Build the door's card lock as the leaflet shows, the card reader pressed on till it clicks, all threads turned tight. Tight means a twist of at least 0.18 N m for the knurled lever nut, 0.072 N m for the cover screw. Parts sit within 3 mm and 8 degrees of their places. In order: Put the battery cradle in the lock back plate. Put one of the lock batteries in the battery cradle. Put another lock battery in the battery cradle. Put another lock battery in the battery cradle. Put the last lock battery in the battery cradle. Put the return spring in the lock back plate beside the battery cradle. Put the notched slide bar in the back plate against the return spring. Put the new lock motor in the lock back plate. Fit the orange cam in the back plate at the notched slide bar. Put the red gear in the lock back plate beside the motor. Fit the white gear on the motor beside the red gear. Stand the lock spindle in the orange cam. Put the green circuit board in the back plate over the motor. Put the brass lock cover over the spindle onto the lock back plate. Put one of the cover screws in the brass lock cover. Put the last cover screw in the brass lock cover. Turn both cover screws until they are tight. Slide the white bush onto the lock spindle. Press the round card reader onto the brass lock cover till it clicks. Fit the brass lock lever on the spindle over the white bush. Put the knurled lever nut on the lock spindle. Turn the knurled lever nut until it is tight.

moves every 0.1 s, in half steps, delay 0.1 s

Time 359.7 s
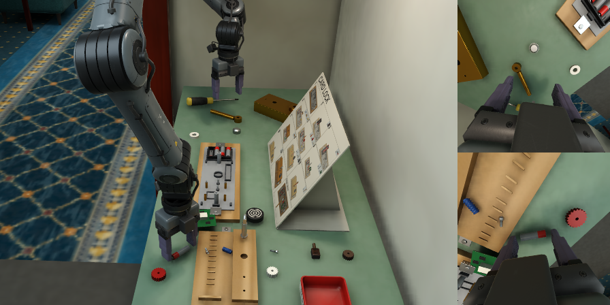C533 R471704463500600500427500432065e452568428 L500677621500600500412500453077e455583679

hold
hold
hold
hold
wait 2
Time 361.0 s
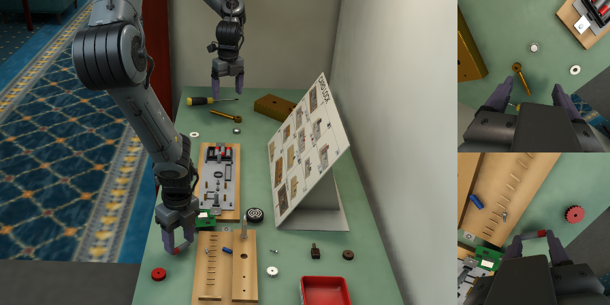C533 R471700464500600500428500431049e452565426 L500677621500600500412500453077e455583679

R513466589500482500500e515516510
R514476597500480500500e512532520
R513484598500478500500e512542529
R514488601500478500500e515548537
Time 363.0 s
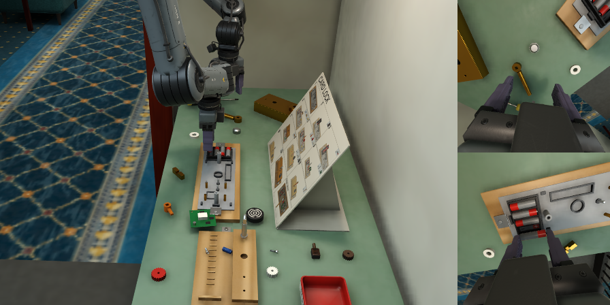C533 R486692565500600500496500400049e472603487 L500677621500600500412500453077e455583679

hold
hold
hold
R501504498
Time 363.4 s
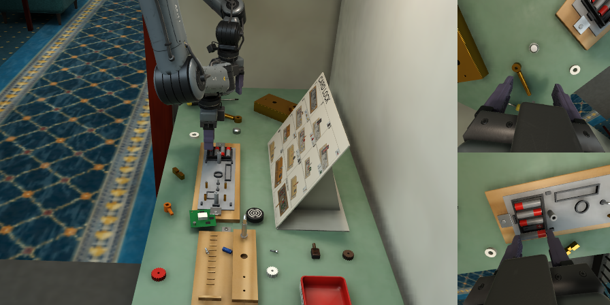C533 R486692567500600500497500400049e473603488 L500677621500600500412500453077e455583679

R501508498
R500510500
R500510500
R500510500
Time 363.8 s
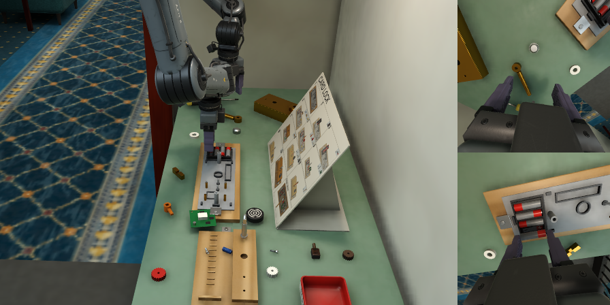C533 R486694566500600500497500400049e473603488 L500677621500600500412500453077e455583679

R500508500
R500508500
R500510500
R500510500
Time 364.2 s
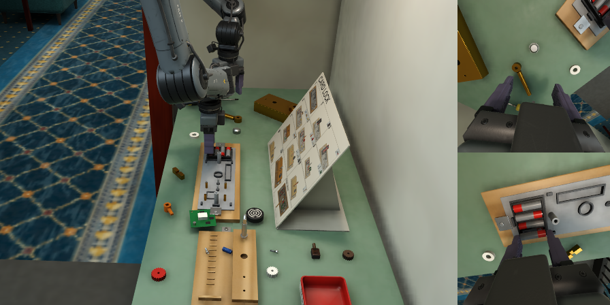C533 R486696566500600500497500400049e474603489 L500677621500600500412500453077e455583679

R500510500
R500510500
R500510500
R498512499
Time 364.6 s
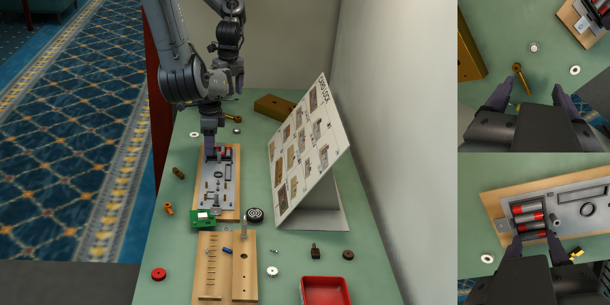C533 R487697567500600500497500400049e475603489 L500677621500600500412500453077e455583679

R499514497
R499516497
R501516498
hold
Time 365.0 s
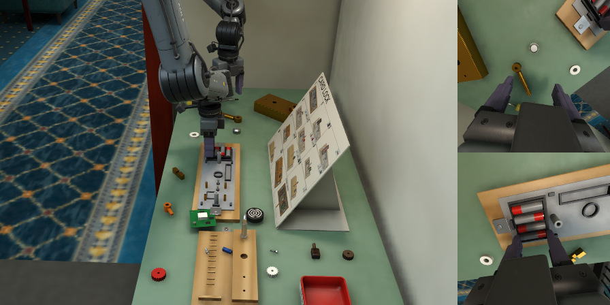C533 R486699567500600500497500400049e475603490 L500677621500600500412500453077e455583679

hold
R501506498500500500510
R501502498500500500503
R501500498
hold
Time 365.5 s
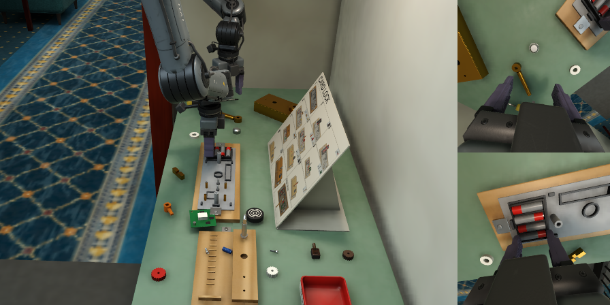C533 R486699567500600500497500400049e475603490 L500677621500600500412500453077e455584679

hold
R500500500
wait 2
R499478497e500498491
R501456489
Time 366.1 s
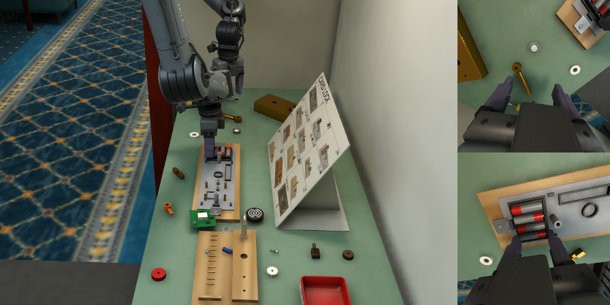C533 R486698566500600500497500400052e475603489 L500677621500600500412500453077e455583679

R506450461500506500500
R508456430500510500500
R510474409500512500500
R512492401500514500500e483478418
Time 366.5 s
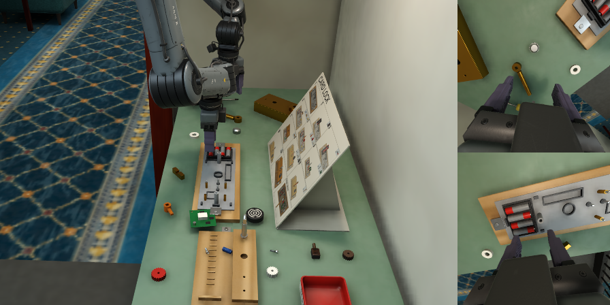C533 R488688556501600500492500400052e468601475 L500677621500600500412500453077e455583679

R513500399500514500500e491472419
R514500400500514500475e490468421
R513500399500514500500e488466425
R513502399500514500500e487462428
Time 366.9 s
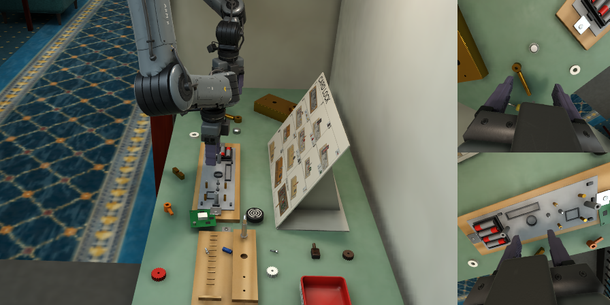C533 R490688536501600500483500402052e467596462 L500677621500600500412500453077e455583679

R513502399500514500500e487458433
R513500399500514500500e488454436
R513500399500514500500e490452439
R513502399500512500500
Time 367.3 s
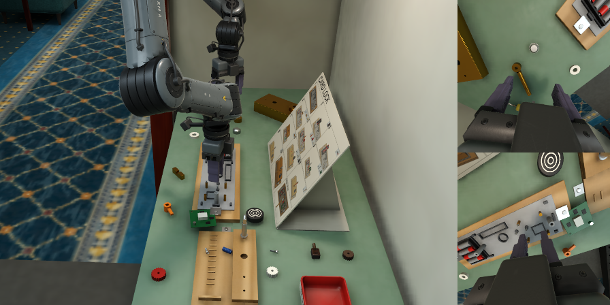C533 R493688514501600500472500404027e464587446 L500677621500600500412500453077e455583679

R514504402500512500500
R514510402500514500500
R512516401500514500500
R512520401500514500500
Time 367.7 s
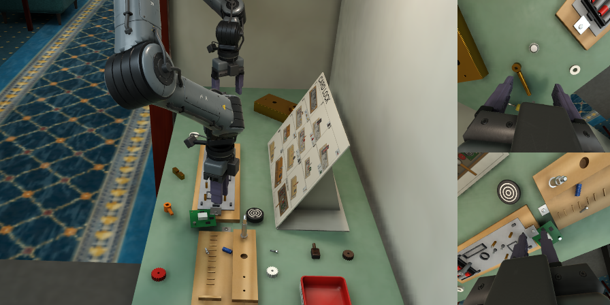C533 R495689492500600500463500407027e461577435 L500677621500600500412500453077e455583679

R513522403500514500500
R513522408500512500500
R510516427500510500500
R507510450500506500500e504486491
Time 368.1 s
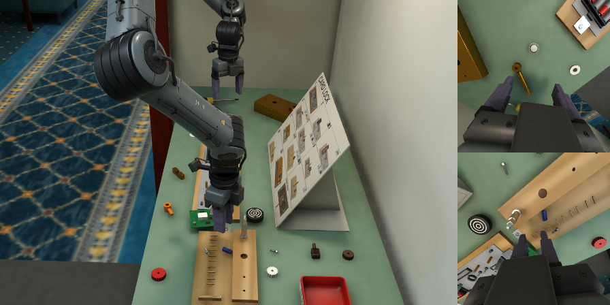C533 R498694468500600500452500412027e459570430 L500677621500600500412500453077e455583679

R504506475
hold
hold
hold
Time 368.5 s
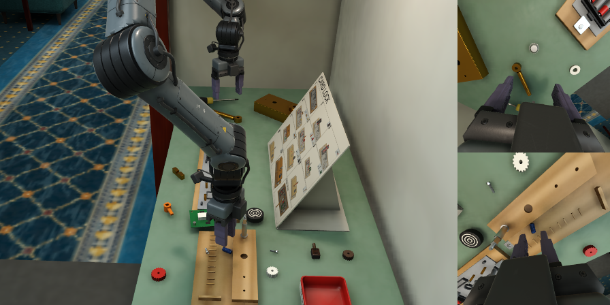C533 R498695464500600500451500413027e460569429 L500677621500600500412500453077e455583679

R500500500500502500495
hold
hold
hold
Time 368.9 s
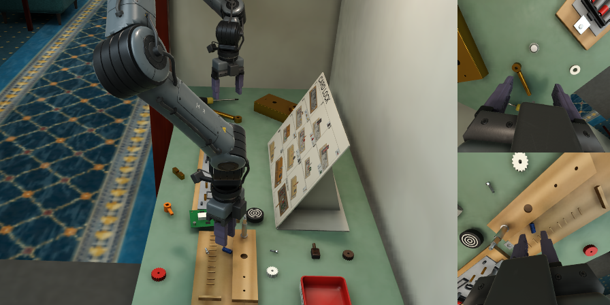C533 R498695464500600500450500413027e459569429 L500677621500600500412500453077e455583679

hold
hold
R499502502
R496514504500498500500
R493526505
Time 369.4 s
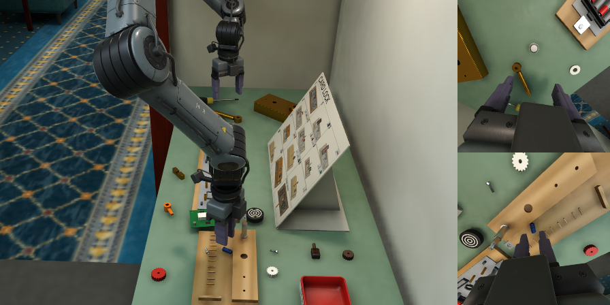C533 R498695464500600500450500413022e459569429 L500677621500600500412500453077e455583679

R492532507
R495532502
R497528501
R500522500
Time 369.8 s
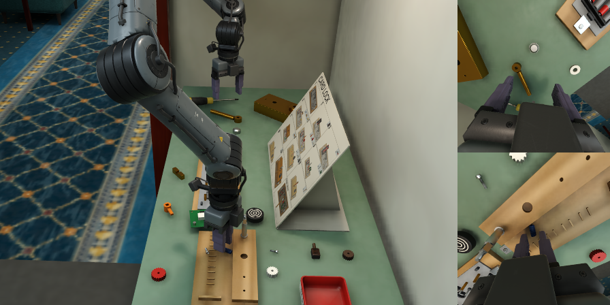C533 R497702465500600500451500413022e459573432 L500677621500600500412500453077e455583679

R502512501
hold
hold
R500500500500500500487
hold
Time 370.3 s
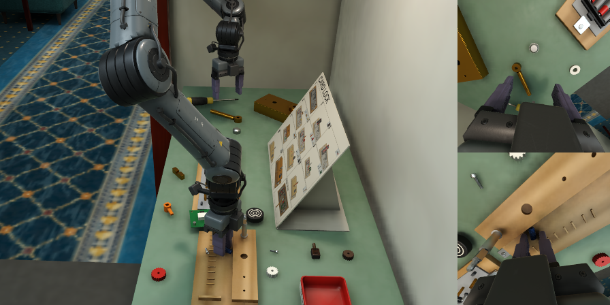C533 R497704465500600500451500413022e460575434 L500677621500600500412500453077e455583679

hold
hold
R501500503500500500497
hold
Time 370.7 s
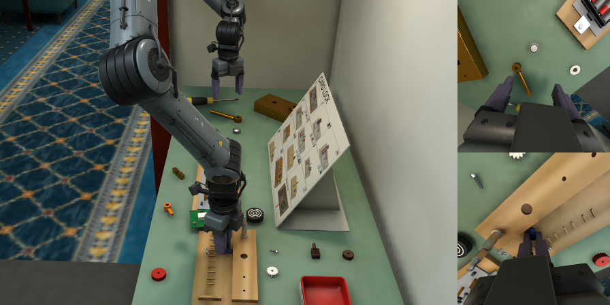C533 R497704465500600500451500413011e460575434 L500677621500600500412500453077e455583679

hold
R500478504500496500500
R500458513500490500500
R502454537498470499500
R503462571500450500500
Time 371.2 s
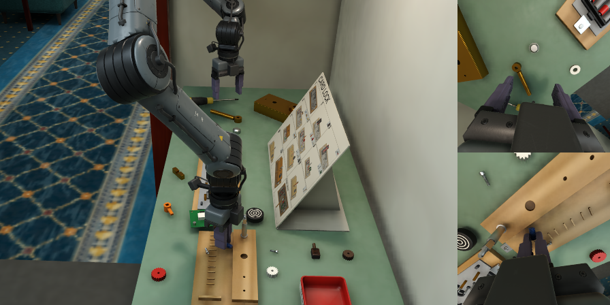C533 R497698467500600500457500410011e460572431 L500677621500600500412500453077e455583679

R503468593500436500500
R504474598500430500500e535520520
R504476598499428502500
R504476598499428502500
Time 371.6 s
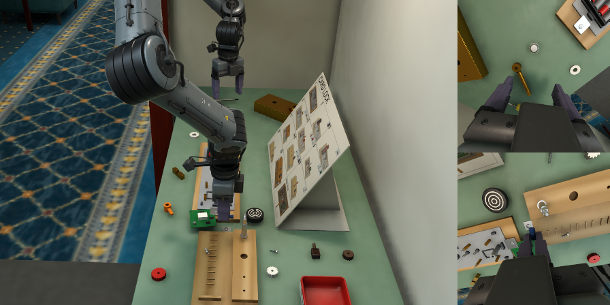C533 R498692484501600500498500400011e464574433 L500677621500600500412500453077e455583679

R503480597500428500500
R504488598500428500500
R504498598500428500500
R503508600500430500500e554536567
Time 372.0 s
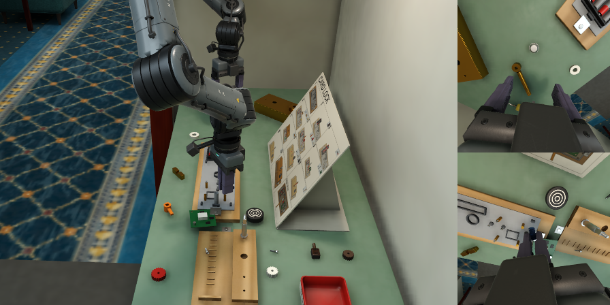C533 R499688506500600500551500414011e473582442 L500677621500600500412500453077e455584679

R503516597500430500500
R505518597500428500500
R503524597499428502500
R503530596500432500500
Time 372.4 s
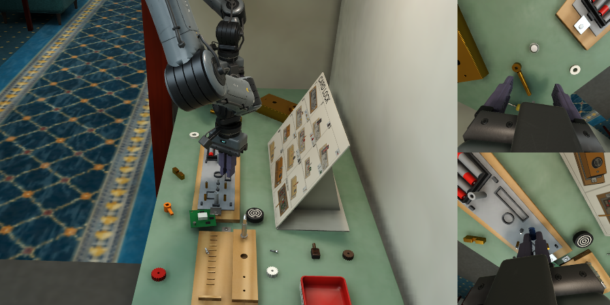C533 R500691528501600500589499454011e484589458 L500677621500600500412500453077e455583679

R504526576500446500500
R502518550500462500500
R501510525500480500500
hold
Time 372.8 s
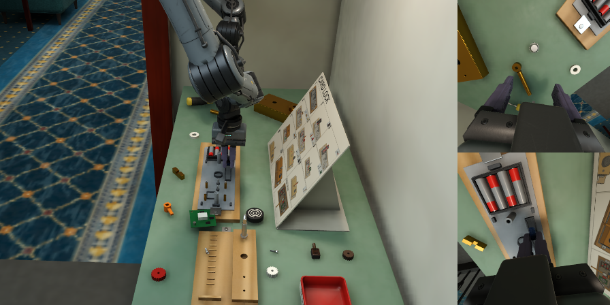C533 R501697544500600499600500494011e493593475 L500677621500600500412500453077e455583679

hold
hold
hold
R498504499502500501500
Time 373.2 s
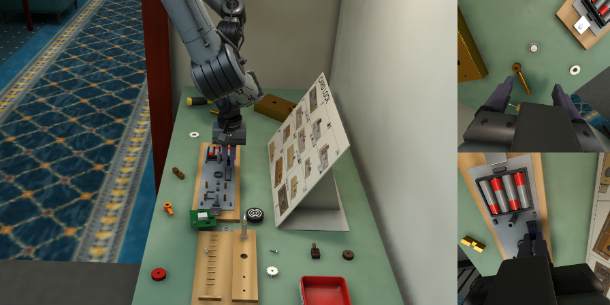C533 R501697545500600500600500497011e493593476 L500677621500600500412500453077e455583679

R498508499
R498510499
R499508502
R500508500
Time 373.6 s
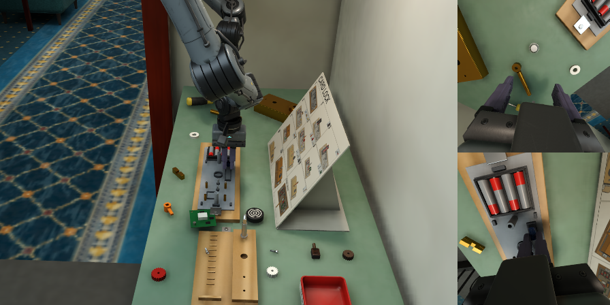C533 R501699545500600500600500497011e493593476 L500677621500600500412500453077e455583679

R500508500
R500508500e505498507
R500508500
hold
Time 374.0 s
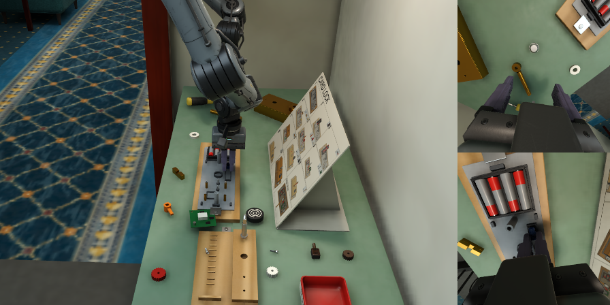C533 R501701545500600500600500497011e494593477 L500677621500600500412500453077e455583679

hold
hold
R500500500500500500503
hold
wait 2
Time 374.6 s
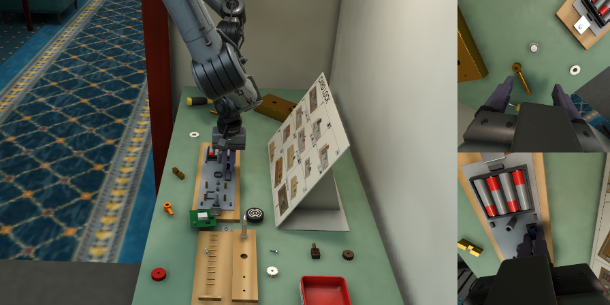C533 R501701545500600500600500497013e494593477 L500677621500600500412500453077e455583679

hold
hold
R498478495500504500500 L493508479500496500460
R498454486500508500500 L485518454500494500460
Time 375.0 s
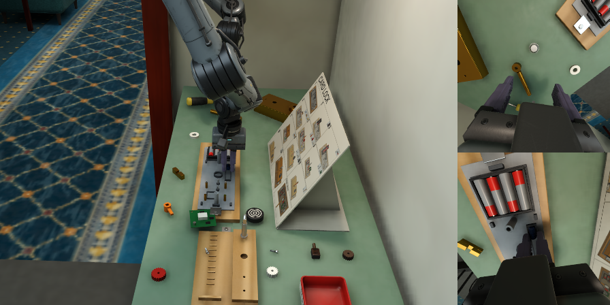C533 R501701545500600500600500497014e494593477 L500677621500600500412500453077e455583679

R495446466500520500500 L478528428500494500460
R493448452499532502500 L474534418500492500500
R490452444499536502500 L470538409500490500500
R492456445500536500500 L471538407500490500463
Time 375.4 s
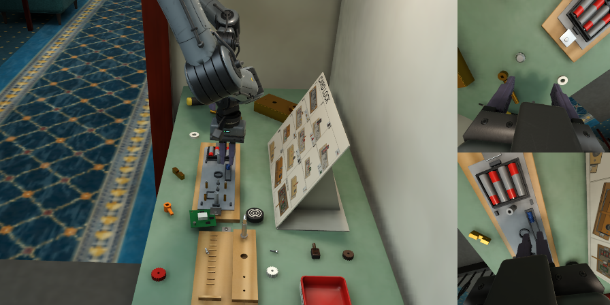C533 R500690539500600500598500482014e490591467 L495683607500600500414500448065e453590671

R492458445500538500500 L470536409500490500500
R491458446500536500500e477480448 L471534414500492500500
R493468456498528499500e485482459 L479528431498494499500
R497478470500520500500 L486518453499494497500
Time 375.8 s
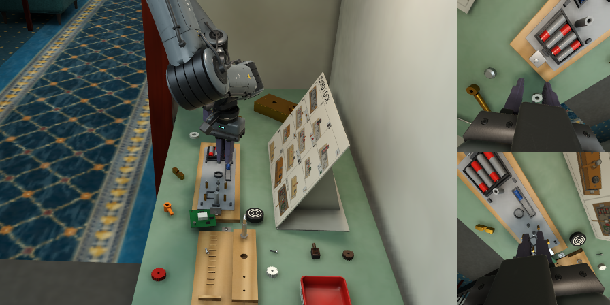C533 R498680527500600501590500456014e484587454 L488691587499600500418500442037e455597659

R497488487500510500500 L490508479
L496504494500500500500
R501500503499500502500
hold
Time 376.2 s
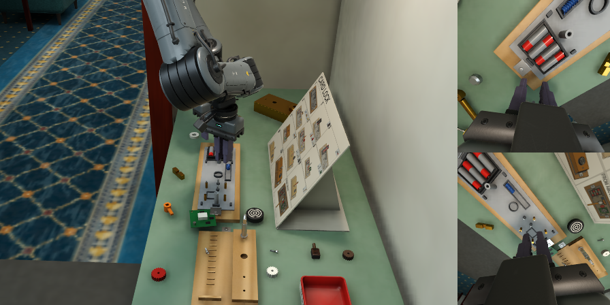C533 R497677523501600500585500448014e482585450 L486694581500600500420500440028e457599655

hold
hold
hold
hold
B498497500
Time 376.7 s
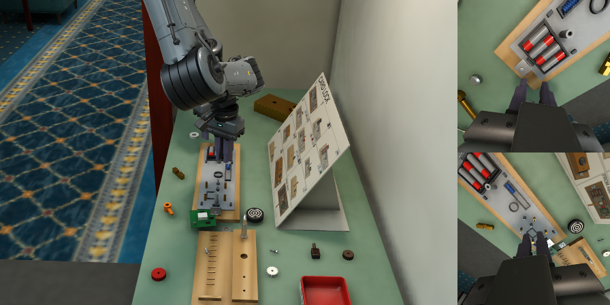C533 R497677523500600500585500448014e482586451 L486694581500600500420500440028e457599655

B493488500
B487475500
B480462500
B476454500
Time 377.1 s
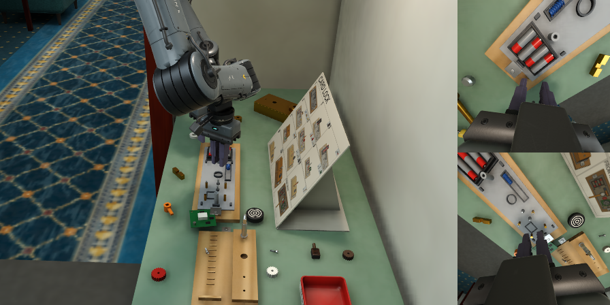C533 R493677516500600500585500448014e479586446 L482694574500600500420500440028e454599650

B474450500
B474450500
B475455500
B480463500
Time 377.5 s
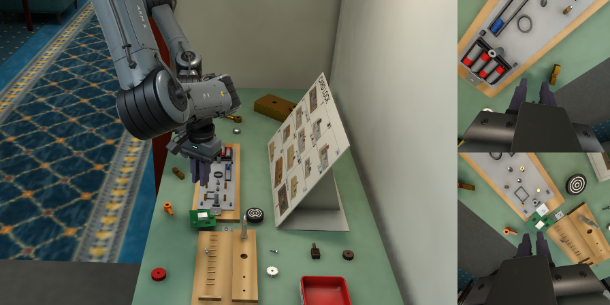C533 R481677494500600500585500448014e467586425 L470694552500600500420500440028e442599629

B486474500
B493487500
hold
hold
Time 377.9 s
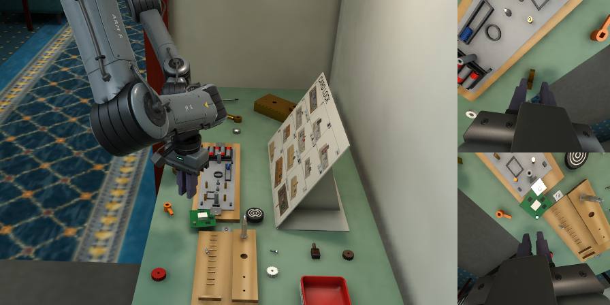C533 R475677484500600500585500448014e460585413 L464694542500600500420500440028e435599617

hold
hold
hold
hold
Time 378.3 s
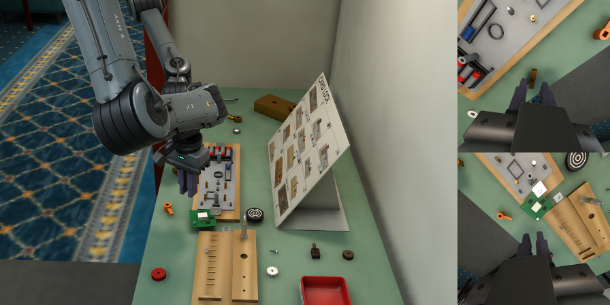C533 R476677485500600500585500448014e460586413 L465694543500600500420500440028e436599618

L497516505
L496534509500502500500
L496540509
L496538507500502500500
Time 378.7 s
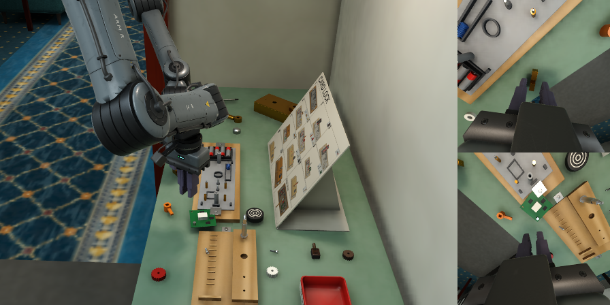C533 R476677485500600500585500448014e460586413 L464699544500600500419500441028e437599617

L498532504
L500524500
L501514498
L500504500
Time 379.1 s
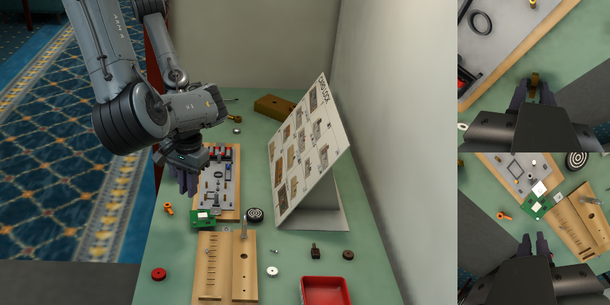C533 R476677485500600500585500448014e460586413 L464705545500600500419500441028e439600615

hold
L499500502500500500481
hold
hold
hold
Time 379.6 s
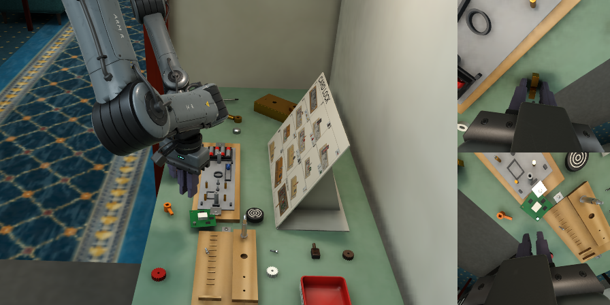C533 R476677485500600500585500448014e460586413 L464705545500600500419500442028e439600615

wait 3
L500500500500500500496
hold
hold
R497504479500508500522 L503478499500502500500
R494510454500518500500 L513458497500506500500
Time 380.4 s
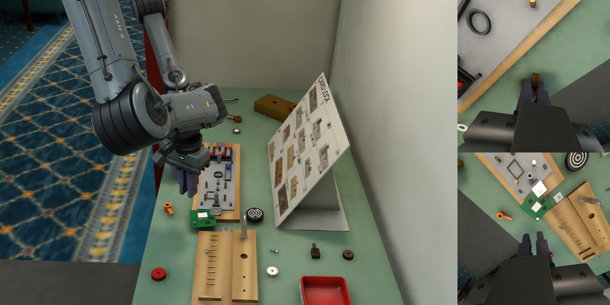C533 R476677485500600500585500448014e460586413 L464705545500600500419500441012e439600615

R491514428500528500500 L545456491500522500500
R491518415500534500500 L577462489500540500500
R491518406500538500500 L599472485500548500500
R489518405501538498500 L603482487500552500500
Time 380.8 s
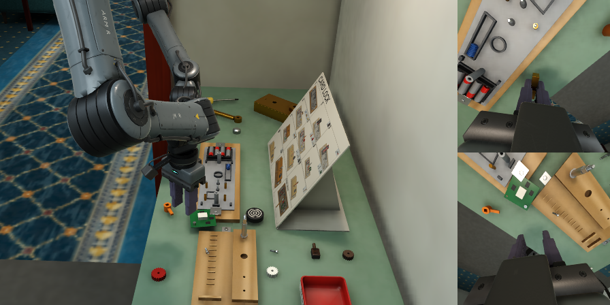C533 R474680471499600499573500432036e453579403 L473696543500600500410500456012e442600615

R489518405501536498500 L602490484500552500500
R490520408500536500500 L597496486500548500500
R490520408500538500500e477458466 L572508489500536500500
R487520406500538500500e479458470 L542518496502522501500
